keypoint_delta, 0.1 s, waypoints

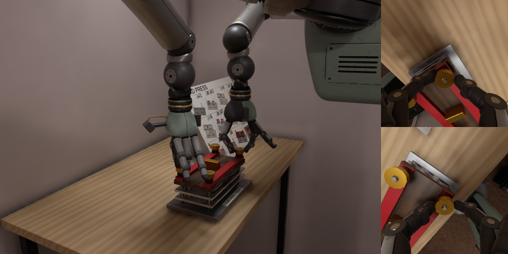R 139 328 940, 0 100 1, 99 -1 17, 27, tips 0 -23 145, 23 103 129, 0 21 147, -23 98 133. L -30 327 806, -1 100 0, -37 0 93, 28, tips 0 24 144, 23 -103 129, 0 -22 147, -23 -99 132. Base. Camera 1250, 0 27 96, 100 2 0

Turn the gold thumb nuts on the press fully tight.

R501500500513500504484500493t500505499i500499501m500492498r500505495 L499500501506500494494500504t500497500i500501500m500507498r500496497 B500500500
